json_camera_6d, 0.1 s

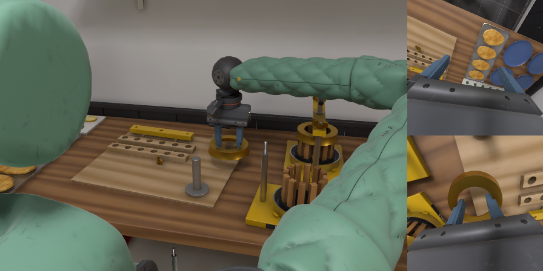R 71 27 1099, 3 90 44, -94 -12 31, 47. L -486 -155 963, 2 90 43, -99 -4 14, 110. Camera 582, -2 -90 -43
{"right": {"position": [0.071, 0.027, 1.099], "rotation": [-0.331, 0.421, -0.845, -0.943, -0.122, 0.309], "gripper": 0.047}, "left": {"position": [-0.486, -0.155, 0.963], "rotation": [-0.146, 0.429, -0.891, -0.989, -0.042, 0.142], "gripper": 0.110}}

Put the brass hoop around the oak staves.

{"right": {"position": [0.115, 0.022, 1.054], "rotation": [-0.331, 0.419, -0.846, -0.943, -0.121, 0.309], "gripper": 0.050}, "left": {"position": [-0.486, -0.155, 0.963], "rotation": [-0.146, 0.430, -0.891, -0.989, -0.043, 0.141], "gripper": 0.110}}
